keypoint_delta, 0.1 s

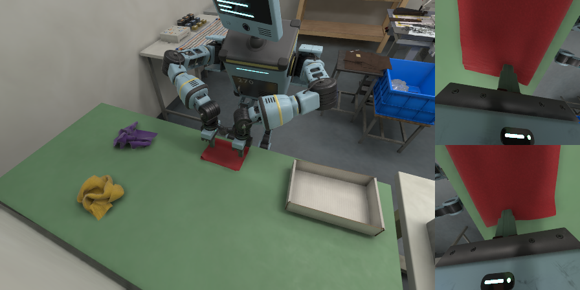R -63 737 684, -1 100 0, -41 -1 -91, 0. L 72 736 617, 0 100 -1, 42 1 91, 0. Base. Camera 751, -4 73 68, 100 5 0

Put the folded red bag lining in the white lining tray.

R500502499500500501500500501 L500503499500500501501500501 B465500499
